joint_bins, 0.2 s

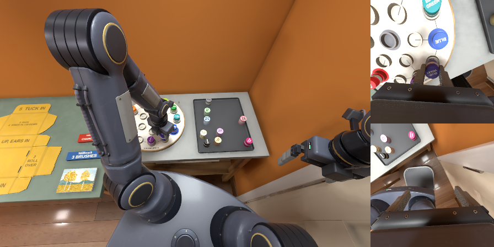R joints -19 -16 -2 120 -20 83 21, 261 -229 314, 0 0 -100, 0 -100 0, 110. L joints -18 26 -32 133 -17 21 -7, 316 254 67, 0 0 -100, -20 -98 0, 31. Torso joints 530. Base. Head 22 58. Camera 35 26 729, 49 20 -85, 38 -93 0

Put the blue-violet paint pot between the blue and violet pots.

128 128 128 128 128 128 128 255 128 128 128 128 128 127 128 48 128 128 128 128 128 128
